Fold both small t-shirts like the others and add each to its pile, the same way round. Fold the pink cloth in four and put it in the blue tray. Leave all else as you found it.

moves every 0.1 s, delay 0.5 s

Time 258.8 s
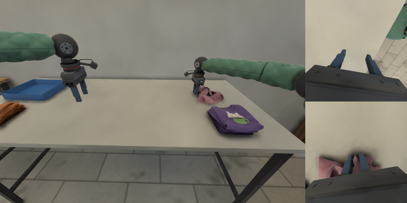C532 R578610449500600500494500600012e638541338 L416574371500600500506500400061e326511282

hold
hold
R500493499500500501500
R500487498500500502500
R500480498500500503500
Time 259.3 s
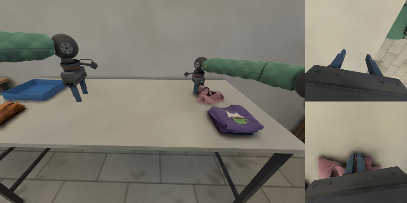C532 R578610449500600500494500600008e638541338 L416574371500600500506500400061e326511282

R500474498500500504500
R499467498499501505500
R498463497499501506500
R497460496500500506500e496490501
R496460496500500506500
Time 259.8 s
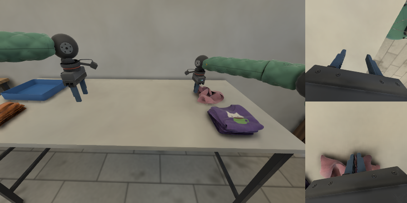C532 R578605449498600500494500600008e639540337 L416574371500600500506500400061e326511282

R495459496500500506500
R495461495499500506500
R494461494499500506500
R493460494500500507500
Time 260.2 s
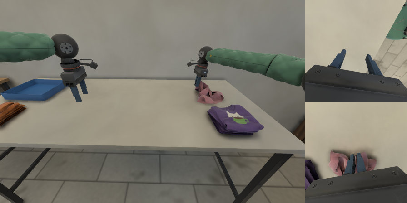C532 R577592449490600499494500600008e640537335 L416574371500600500506500400061e326511282

R491461493500500507500e494490502
R489461492499500507500
R488462491499500506500
R487463490500500506500
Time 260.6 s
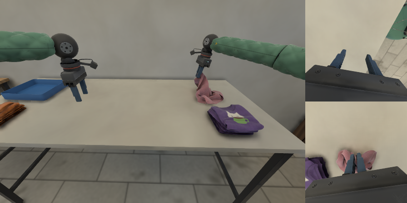C532 R574573447480598499494500600008e641531333 L416573371500600500506500400061e326511282

R485463489500500506500
R484465488500500506500
R483465487500500506500
R482466487499500506500
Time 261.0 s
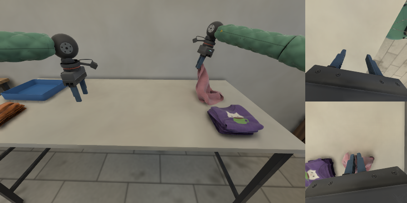C532 R570557444471596498494501600008e641526332 L416574371500600500506500400061e326511282

R481465486499500506500e491491504
R481467486499500506500e492491502
R480467485500500507500
R479469484500500507500
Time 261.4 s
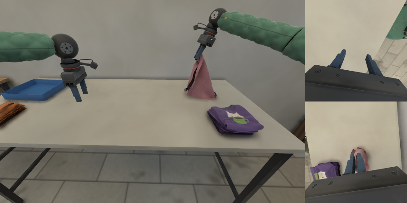C532 R563541439462593498494500600008e640523331 L416574371500600500506500400061e326511282

R480469484500500507500
R478469484499500507500
R477471483499500506500
R476472481500500505500
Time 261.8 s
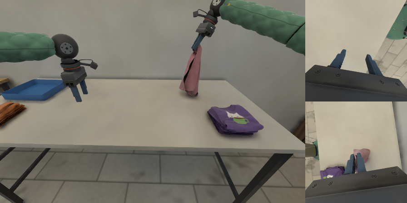C532 R555529434455589497494500600008e640519330 L416574371500600500506500400061e326511282

R476474481500500505500e492492503
R475474481500500505500
R474475480500500505500
R474477480499500505500
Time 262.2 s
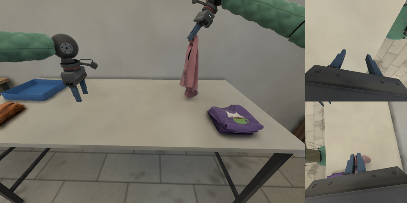C532 R544514426445584497494500600008e638516330 L416574371500600500506500400061e326511282

R474479479499500505500
R473480479500500505500
R473480479500500505500e491495504
R473481479500500505500e491495504
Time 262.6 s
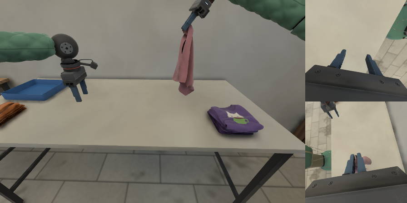C532 R533503418439579497494500600008e637512329 L416574371500600500506500400061e326511282

R476484480500499504500e491497505
R481488484499500504500
R486491488499500503500
R490493491500500502500
